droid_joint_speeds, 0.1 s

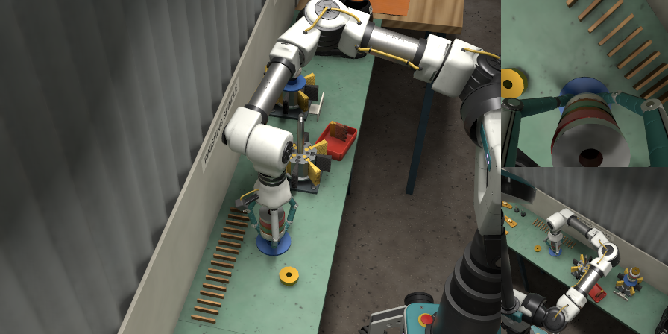R joints 111 19 -108 91 -76 77 -32, 521 40 19, 0 0 -100, 17 -98 0, 27, tips 0 -20 198, 17 10 199, -18 10 199. Torso joints 262. Camera 435 956 1195, 10 -69 -71, -99 -10 -4

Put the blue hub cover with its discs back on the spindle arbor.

[0.07, 0.02, 0.06, 0.00, 0.07, 0.09, -0.02, 0.93, 0.000, 0.000, 0.000, 0.000, 0.000, 0.000, 0.000, 0.000, 0.000, 0.000]
